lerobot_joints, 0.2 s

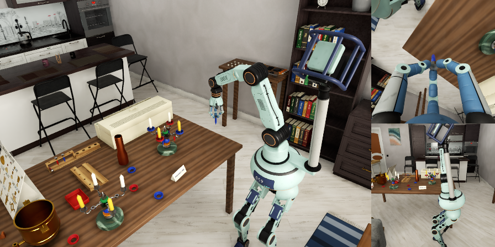R joints 93 15 106 11 60 -24, -24 -450 295, 0 0 -100, 27 -96 0, 13, tips 0 -14 146, 14 8 146, -12 7 146. Torso joints 236. Base. Camera 1190 642 1230, -56 -65 -52, -74 67 -6
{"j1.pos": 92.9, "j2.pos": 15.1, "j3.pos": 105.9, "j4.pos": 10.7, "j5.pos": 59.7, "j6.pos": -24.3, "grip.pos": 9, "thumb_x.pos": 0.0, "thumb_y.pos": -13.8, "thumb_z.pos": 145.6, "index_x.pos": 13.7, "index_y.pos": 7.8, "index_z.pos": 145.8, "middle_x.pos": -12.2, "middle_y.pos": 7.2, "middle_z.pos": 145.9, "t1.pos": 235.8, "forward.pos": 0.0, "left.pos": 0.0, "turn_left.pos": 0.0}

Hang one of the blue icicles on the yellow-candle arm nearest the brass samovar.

{"j1.pos": 92.7, "j2.pos": 15.1, "j3.pos": 105.9, "j4.pos": 10.6, "j5.pos": 59.7, "j6.pos": -24.0, "grip.pos": 0, "thumb_x.pos": 0.0, "thumb_y.pos": -3.3, "thumb_z.pos": 140.5, "index_x.pos": -2.2, "index_y.pos": 0.7, "index_z.pos": 136.8, "middle_x.pos": 3.7, "middle_y.pos": -0.7, "middle_z.pos": 136.7, "t1.pos": 235.9, "forward.pos": 36.4, "left.pos": -6.1, "turn_left.pos": 2.2}
